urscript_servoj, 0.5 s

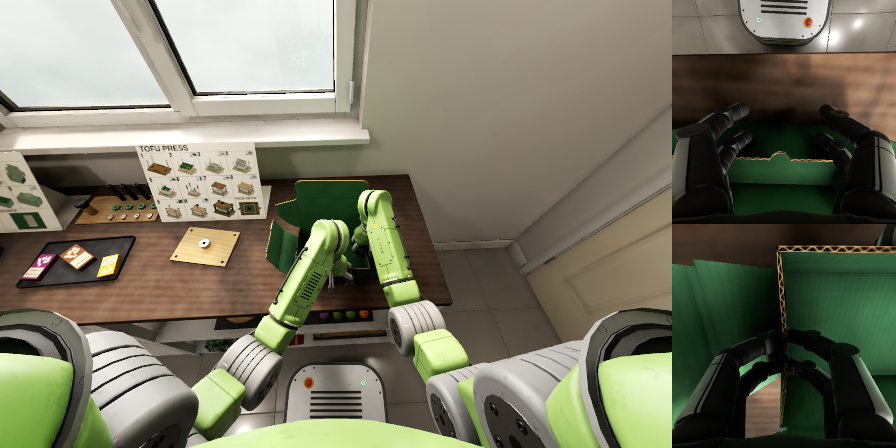R joints -12 1 38 66 131 134 51, 514 -105 42, 0 0 -100, -3 100 0, 0, tips 19 -5 145, 18 9 142, -18 7 139, -18 -7 138. L joints -30 -21 56 73 126 140 67, 400 14 59, 0 0 -100, -1 100 0, 78, tips 19 47 147, 18 -47 146, -18 -47 146, -18 47 146. Torso joints 733. Base. Head 0 54. Camera 105 0 771, 59 0 -81, 0 -100 0
servoj([-0.2092, 0.0221, 0.6663, 1.1600, 2.2788, 2.3364, 0.8841]) # right
rq_move(255) # right
set_thumb([0.019, -0.005, 0.145]) # right
set_index([0.018, 0.009, 0.142]) # right
set_middle([-0.018, 0.007, 0.139]) # right
set_ring([-0.018, -0.007, 0.138]) # right
servoj([-0.5200, -0.3621, 0.9838, 1.2774, 2.2068, 2.4382, 1.1679]) # left
rq_move(97) # left
set_thumb([0.019, 0.047, 0.147]) # left
set_index([0.018, -0.047, 0.146]) # left
set_middle([-0.018, -0.047, 0.146]) # left
set_ring([-0.018, 0.047, 0.146]) # left
set_torso([0.733])
set_base([0.000, 0.000, 0.0000])
set_head([-0.0009, 0.9430])

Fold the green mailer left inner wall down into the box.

servoj([-0.2086, 0.0266, 0.6609, 1.1525, 2.2805, 2.3345, 0.8836]) # right
set_thumb([0.018, 0.005, 0.140]) # right
set_index([0.018, -0.007, 0.133]) # right
set_middle([-0.018, -0.009, 0.131]) # right
set_ring([-0.018, 0.008, 0.131]) # right
servoj([-0.5206, -0.3571, 0.9827, 1.2714, 2.2043, 2.4402, 1.1707]) # left
set_middle([-0.018, -0.048, 0.147]) # left
set_base([0.000, 0.000, -0.0002])
